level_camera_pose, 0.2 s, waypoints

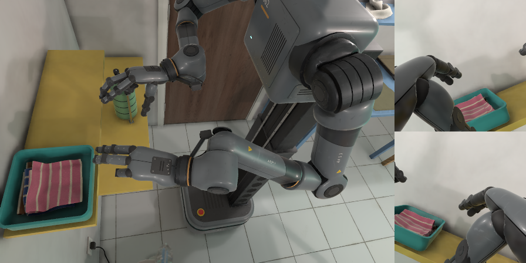R -121 517 421, -49 73 -47, -77 -62 -15, 96, tips 17 -13 122, 29 106 124, 6 107 125, -13 40 66. L -96 511 253, -64 73 26, 77 62 15, 96, tips 17 13 122, 29 -106 123, 6 -107 125, -13 -40 66. Base. Camera 1026, 11 82 56, 99 -14 0
R470629355451573453423438485096t500500500i500500500m500500500r500500500 L476628313436573526577562515096t500500500i500500500m500500500r500500500 B500500500

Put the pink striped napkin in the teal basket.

R469629355t500500501r500500499 Li500500499
